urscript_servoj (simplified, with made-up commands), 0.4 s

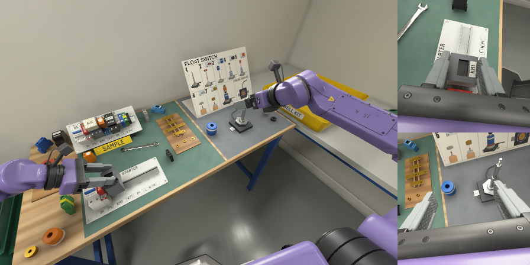R joints 150 85 44 121 61 64 12, 553 -338 239, 75 15 -65, 19 -98 0, 94. L joints 109 80 62 119 115 52 -70, 467 195 108, 21 -74 -64, -96 -28 0, 46. Torso joints 721. Base. Camera 127 -22 588, 67 -19 -72, -28 -96 0
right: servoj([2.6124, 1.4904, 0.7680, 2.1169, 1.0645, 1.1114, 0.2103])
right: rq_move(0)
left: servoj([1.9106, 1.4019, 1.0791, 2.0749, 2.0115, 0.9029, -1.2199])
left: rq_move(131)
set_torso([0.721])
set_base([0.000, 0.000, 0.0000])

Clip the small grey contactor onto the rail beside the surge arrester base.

right: servoj([2.6130, 1.4920, 0.7681, 2.1182, 1.0631, 1.1125, 0.2101])
left: servoj([1.8947, 1.4041, 1.0713, 2.0705, 2.0270, 0.9050, -1.2611])
left: rq_move(159)
set_base([0.000, 0.000, 0.0004])
